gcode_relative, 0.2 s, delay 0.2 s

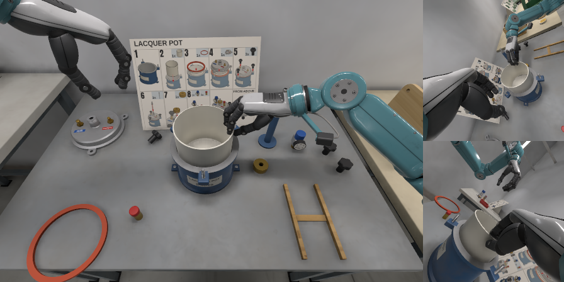R 491 -55 947, 7 47 -88, 16 87 47, 0, tips 15 39 123, 20 54 125, 4 56 125. L 460 177 1093, 0 0 -100, -66 75 0, 30, tips 15 -24 124, 21 -69 125, 4 -70 125. Base. Head 0 50. Camera 176 0 1284, 64 0 -77, 0 -100 0

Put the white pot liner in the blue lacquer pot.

T1 G91 G1 X0.4 Y0.0 Z-13.6 A0.0 B0.0 C0.0 S0.0
